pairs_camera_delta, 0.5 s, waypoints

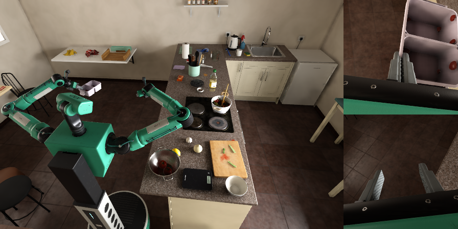R -244 -170 1512, -39 3 92, 86 -36 37, 64. L -760 -222 1563, 38 15 91, 89 20 -40, 2. Base. Camera 1305, -3 -76 -65

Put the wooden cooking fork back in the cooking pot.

R: position x=+0 y=-1 z=+3 rotation rx=-0.1 ry=+0.0 rz=+0.0 | L: position x=+0 y=-1 z=+3 rotation rx=-0.1 ry=+0.1 rz=-0.1 grip=-2 | base forward=+40 left=+26 turn_left=-2.4
